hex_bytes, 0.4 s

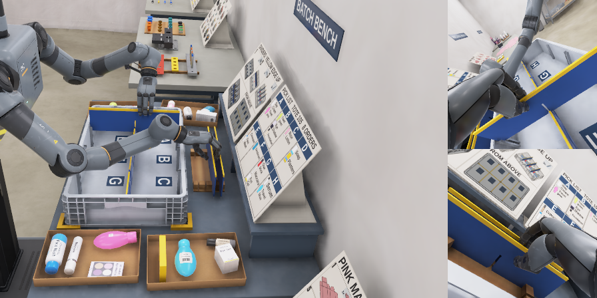R 29 874 1369, 46 89 6, 88 -46 10, 20, tips 17 29 124, 25 65 125, 6 65 124, -14 66 121. L -245 795 1517, -2 99 -15, -11 15 98, 0, tips 16 -39 124, 24 -54 125, 6 -54 124, -13 -55 121. Base. Camera 972, 5 52 85, 100 -9 0

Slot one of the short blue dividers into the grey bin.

800800800800800800CB3800800800800800800800800800800800800807849A417FD7E4806FE5800800800800800800800800800800800800800800800
